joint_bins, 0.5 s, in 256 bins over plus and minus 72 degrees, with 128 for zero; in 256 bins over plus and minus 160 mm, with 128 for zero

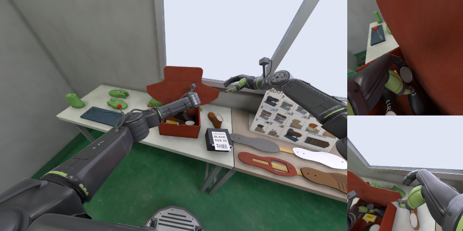R joints 86 42 -83 60 116 -39 26, 699 -202 271, 8 76 -64, 99 -10 0, 51, tips 15 14 124, 24 80 125, 6 80 125, -10 40 66, -22 39 59. L joints 71 -3 -76 46 26 -92 136, 665 59 91, 39 -12 -91, -18 -98 5, 56, tips 15 -6 125, 24 -76 125, 6 -78 125, -10 -43 56, -22 -42 51. Torso joints 436. Base. Camera 106 9 608, 70 10 -70, 14 -99 0

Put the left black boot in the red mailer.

128 128 128 128 128 128 128 136 128 128 128 128 128 128 128 128 128 128 128 128 128 128 128 127 126 121 122 133 135 131 110 128 128 128 128 128 128 128 128 128 128 128 128 128 128 128 129 128 128 128
